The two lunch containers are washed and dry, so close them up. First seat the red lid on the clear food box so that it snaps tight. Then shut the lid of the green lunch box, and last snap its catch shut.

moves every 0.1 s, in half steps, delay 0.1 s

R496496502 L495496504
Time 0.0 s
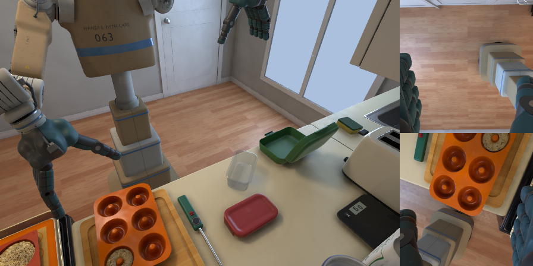C539 R422617348532595499433522429156t500404681i543593684m514593684r486593684l457593684e358588412 L541564487500600499413499451156t500597680i543407683m514407683r486407683l457407683e505471560

R491490511497500498500 L494496501498496503500
R483480525490500493500 L492496494494492506500
R471470543483500489500 L489498488491488511500
R463458560476500486500 L486498481487482516500
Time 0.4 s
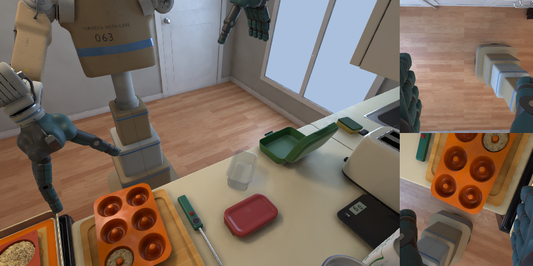C539 R419613353536593492434520427156t500404681i543593684m514593684r486593684l457593684e350594415 L540564485495600495416493446156t500597680i543407683m514407683r486407683l457407683e506472560

R459454566474500485500 L484498477483478518500
R456452570473500482500 L483498475482478519500
R456452570473500482500 L484498473482478519500
R458452568473498482500 L484498473482478519500
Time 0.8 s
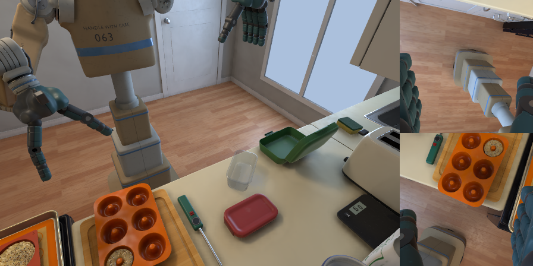C539 R411603367547584472435511425156t500404681i543593684m514593684r486593684l457593684e329601424 L537564478483597481428475435156t500597680i543407683m514407683r486407683l457407683e509475561

R459454566475498483500 L484500473482478519500
R460456565477500485500 L483500475482478519500
R467464553480498487500 L483500475481478518500
R476472539485498490500 L483500475482478517500
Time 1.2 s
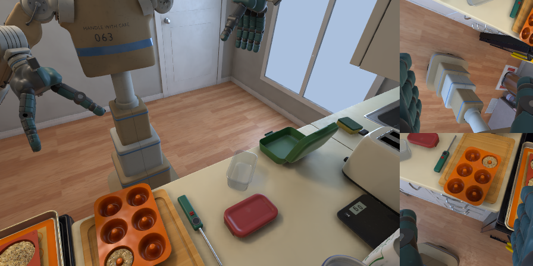C539 R403594381555572457436503423156t500404681i543593684m514593684r486593684l457593684e304595432 L534565471473590465445456429156t500597680i543407683m514407683r486407683l457407683e514480565

R487484523493498493500 L483500475483478518500
L484498473482478519500
R498498499 L484500473482478519500
R497496501500500500500 L484500473482478519500
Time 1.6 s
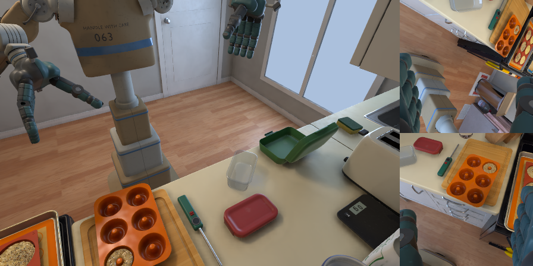C539 R402593383558569456437502422156t500404681i543593684m514593684r486593684l457593684e297592434 L532565464468580449465440428156t500597680i543407683m514407683r486407683l457407683e518486569

L482498476482478519500
L482498481483480518500
L484498485486484514500
L488496490491488511500
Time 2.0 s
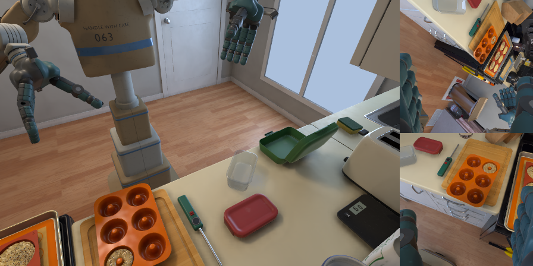C539 R402592384557569455437502422156t500404681i543593684m514593684r486593684l457593684e297591434 L529566458467569435485429432156t500597680i543407683m514407683r486407683l457407683e521493574

L489496498494492506500
hold
hold
hold
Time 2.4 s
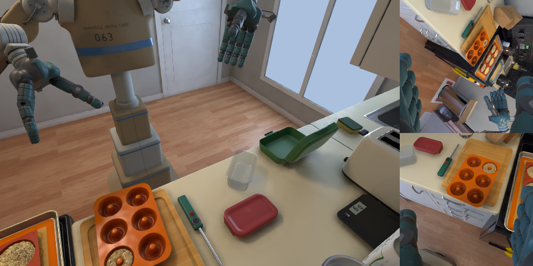C539 R402592383558569455437502422156t500404681i543593684m514593684r486593684l457593684e297591434 L529566457468566433489427433156t500597680i543407683m514407683r486407683l457407683e523496576

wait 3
R494496501
hold
R493496503
hold
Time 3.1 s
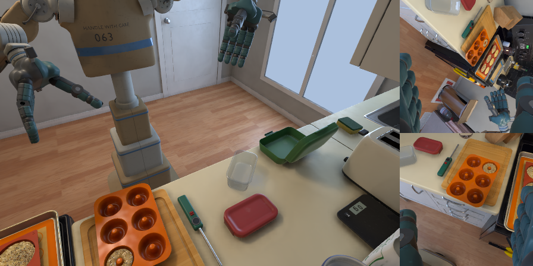C539 R402592383558569455437502422156t500404681i543593684m514593684r486593684l457593684e296590434 L529566457468566433489427433156t500597680i543407683m514407683r486407683l457407683e523496576

R494496501
hold
hold
L496496507
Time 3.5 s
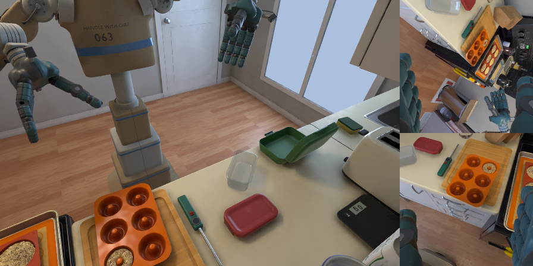C539 R402592383557569455437502422156t500404681i543593684m514593684r486593684l457593684e295590434 L529566457468566433489427433156t500597680i543407683m514407683r486407683l457407683e523496576

L497494505499498502500
L500490500497492508500
L505488496493486514500
L510488492490480519500
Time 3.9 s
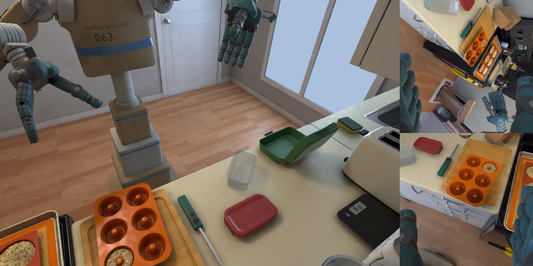C539 R402592383558569455437502422156t500404681i543593684m514593684r486593684l457593684e295590434 L529565455468564430495425434156t500597680i543407683m514407683r486407683l457407683e523496576

L514486490487474523500
L518484488486470529500
L523480484483466537500
L530482484481462543500
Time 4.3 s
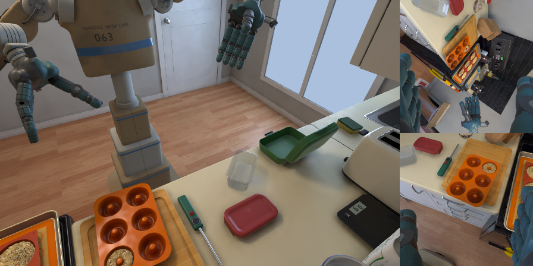C539 R402592384558569455437502422156t500404681i543593684m514593684r486593684l457593684e295590434 L534563451472550418523421443156t500597680i543407683m514407683r486407683l457407683e526507581

L536482485482460548500e516574530
L541484489481458554500e516586527
L546488492479456561500e512592525
L550496497479456565500
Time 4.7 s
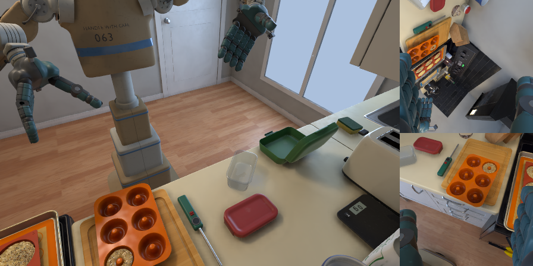C539 R402592383558569455437502422156t500404681i543593684m514593684r486593684l457593684e295590433 L544560446485529406567433468156t500597680i543407683m514407683r486407683l457407683e529525587

L552504501479456568500
L553514504481458572500
L551524507481460576500
L547534509480462578500
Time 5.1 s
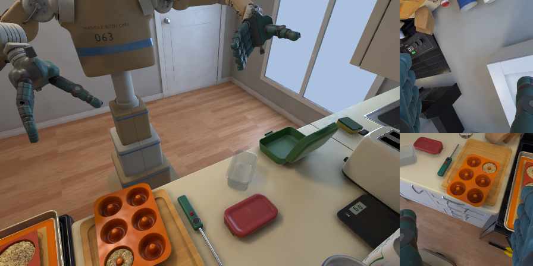C539 R402592384557569455437502422156t500404681i543593684m514593684r486593684l457593684e295590434 L558563445507511401597477504156t500597680i543407683m514407683r486407683l457407683e529547590

L540546512480464578500
L533554512483466577500
L523560513484468576500
L512562510484472571500
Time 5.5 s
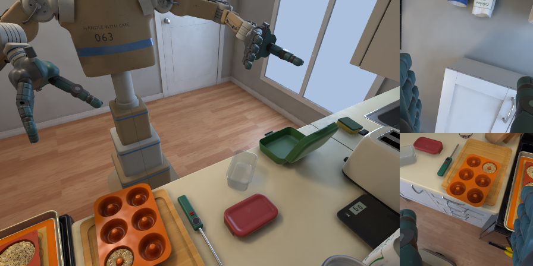C539 R402592384557569455437502422156t500404681i543593684m514593684r486593684l457593684e295590433 L568575446529508405588537529156t500597680i543407683m514407683r486407683l457407683e524570589

L502564508485476569500
L494566506488480566500
L489562502489482560500
L484556499491484554500
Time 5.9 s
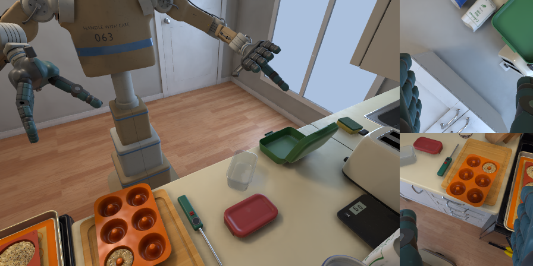C539 R402592384557569455437502422156t500404681i543593684m514593684r486593684l457593684e296590433 L569591447540515410551578536156t500597680i543407683m514407683r486407683l457407683e517587585

L481548497494488546500
L481540497494490539500
L481532497495492530500
L484524499497494522500
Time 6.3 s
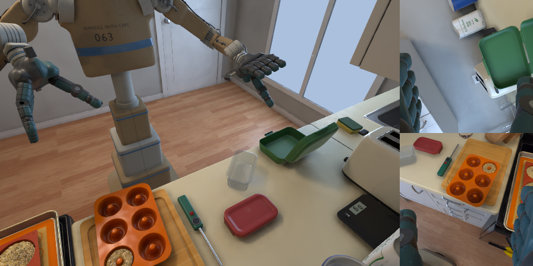C539 R402592383557569455437502422156t500404681i543593684m514593684r486593684l457593684e296590433 L565603446543524413518592534156t500597680i543407683m514407683r486407683l457407683e512596582

L488512499499496516500
L494502501
L496498502
L498498503
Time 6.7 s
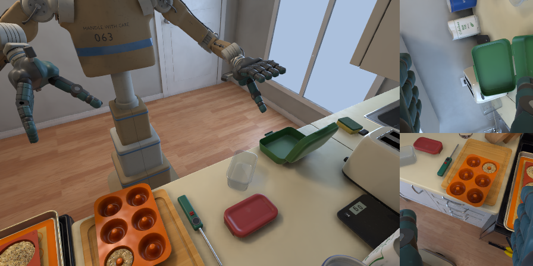C539 R402592383558569455437502422156t500404681i543593684m514593684r486593684l457593684e295590434 L563606445543527414508594533156t500597680i543407683m514407683r486407683l457407683e511598581

hold
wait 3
L497492505
hold
hold
